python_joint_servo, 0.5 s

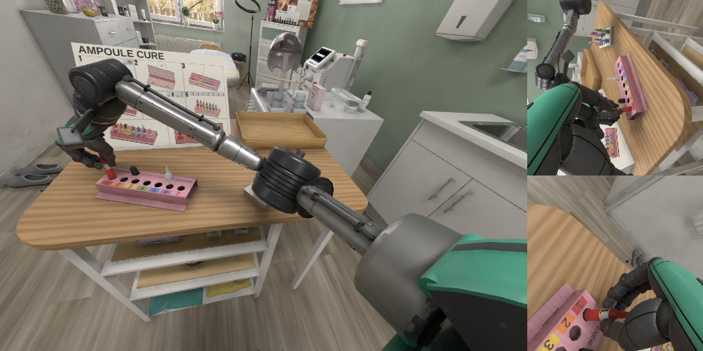R joints 88 4 -56 67 56 -74 -20, 654 85 900, 23 -14 -96, 40 91 -4, 8, tips 15 35 124, 23 59 125, 6 58 126, -10 43 56, -22 42 51. L joints 123 80 -93 95 136 -73 -107, 540 314 1008, 59 -21 -78, 32 95 -1, 61, tips 15 5 124, 15 -99 126, 6 -44 74, -10 -40 66, -21 -39 60. Torso joints 152. Base. Head -30 28. Camera 188 -45 1198, 63 -44 -65, -48 -87 12
right.servo_j([1.533, 0.073, -0.981, 1.165, 0.978, -1.285, -0.351])
right.gripper.move(0.008)
right.move_thumb(0.015, 0.035, 0.124)
right.move_index(0.023, 0.059, 0.125)
right.move_middle(0.006, 0.058, 0.126)
right.move_ring(-0.010, 0.043, 0.056)
right.move_little(-0.022, 0.042, 0.051)
left.servo_j([2.146, 1.402, -1.624, 1.658, 2.376, -1.277, -1.876])
left.gripper.move(0.061)
left.move_thumb(0.015, 0.005, 0.124)
left.move_index(0.015, -0.099, 0.126)
left.move_middle(0.006, -0.044, 0.074)
left.move_ring(-0.010, -0.040, 0.066)
left.move_little(-0.021, -0.039, 0.060)
torso.move(0.152)
base.move(0.000, 0.000, 0.000)
head.move(-0.520, 0.490)

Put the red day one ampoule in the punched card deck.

right.servo_j([1.505, 0.073, -1.001, 1.164, 0.955, -1.263, -0.352])
right.gripper.move(0.000)
right.move_thumb(0.016, 0.047, 0.121)
right.move_index(0.022, 0.053, 0.124)
right.move_middle(0.006, 0.051, 0.123)
right.move_little(-0.021, 0.042, 0.052)
left.move_thumb(0.015, 0.006, 0.124)
left.move_index(0.015, -0.099, 0.125)
